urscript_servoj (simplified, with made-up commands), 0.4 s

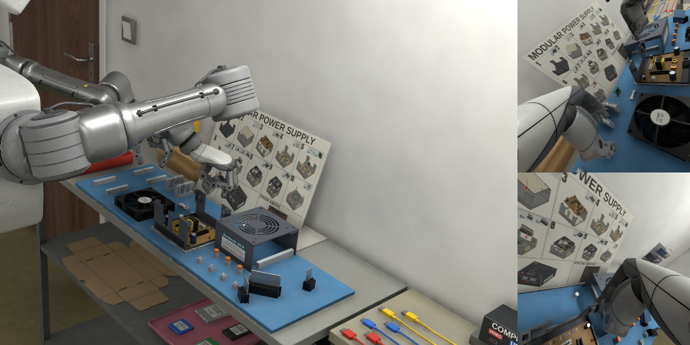R joints 96 24 -99 82 -116 93 -51, 648 -45 129, 11 -11 -99, 66 -74 15, 0, tips 22 48 87, 19 52 135, 6 47 81, -11 44 72. L joints 51 70 -64 115 62 -44 24, 635 258 110, 0 0 -100, -78 63 0, 44, tips 14 -21 134, 25 -81 135, 7 -81 136, -11 -43 71. Torso joints 782. Base. Camera -435 -1270 922, 64 65 -41, 74 -67 9
right: servoj([1.6779, 0.4213, -1.7311, 1.4381, -2.0250, 1.6260, -0.8932])
right: rq_move(255)
right: set_thumb([0.022, 0.048, 0.087])
right: set_index([0.019, 0.052, 0.135])
right: set_middle([0.006, 0.047, 0.081])
right: set_ring([-0.011, 0.044, 0.072])
left: servoj([0.8932, 1.2150, -1.1205, 2.0032, 1.0786, -0.7712, 0.4206])
left: rq_move(147)
left: set_thumb([0.014, -0.021, 0.134])
left: set_index([0.025, -0.081, 0.135])
left: set_middle([0.007, -0.081, 0.136])
left: set_ring([-0.011, -0.043, 0.071])
set_torso([0.782])
set_base([0.000, 0.000, 0.0000])

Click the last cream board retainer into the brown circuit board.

right: servoj([1.6512, 0.4563, -1.7911, 1.4568, -2.1076, 1.5734, -0.9064])
right: set_thumb([0.023, 0.048, 0.087])
right: set_index([0.018, 0.052, 0.135])
right: set_middle([0.007, 0.047, 0.080])
right: set_ring([-0.011, 0.043, 0.072])
left: servoj([0.8928, 1.2156, -1.1207, 2.0024, 1.0794, -0.7702, 0.4191])
left: set_thumb([0.014, -0.020, 0.134])
left: set_index([0.025, -0.082, 0.135])
